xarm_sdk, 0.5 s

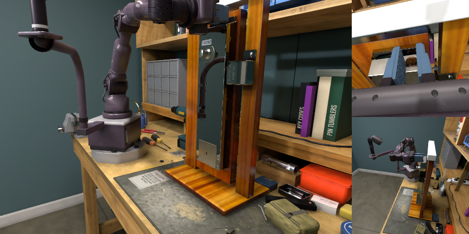R 428 -276 516, 70 71 7, 71 -70 0, 20. Camera 428 -892 368, -18 96 -20, 98 18 1
arm.set_servo_cartesian([428.3, -275.9, 516.3, 0.1, -86.0, -134.4])
arm.set_gripper_position(184)

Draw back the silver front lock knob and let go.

arm.set_servo_cartesian([428.3, -275.9, 516.5, 0.3, -86.0, -134.6])
arm.set_gripper_position(274)
